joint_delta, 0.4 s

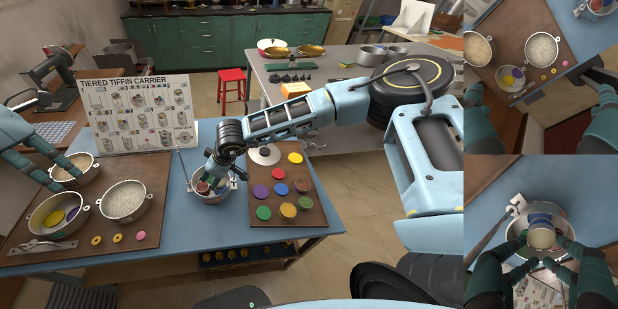R joints 107 31 -120 110 -97 51 126, 472 -51 94, 25 20 -95, -71 70 -4, 38, tips 19 -26 130, 19 28 131, -19 10 127, -19 -10 127. L joints 104 63 -82 104 -78 109 -89, 444 290 293, 0 0 -100, -68 -73 0, 112, tips 19 86 119, 19 -87 118, -19 -85 119, -19 86 119. Torso joints 663. Base. Head -15 48. Camera 130 -19 581, 64 -17 -75, -26 -97 0

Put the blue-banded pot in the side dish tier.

R458489481470460471504485t500511497i500483495m500500500r500500500 L500500500500500500500500t500501499i500500500m500499499r500501499 B500500500
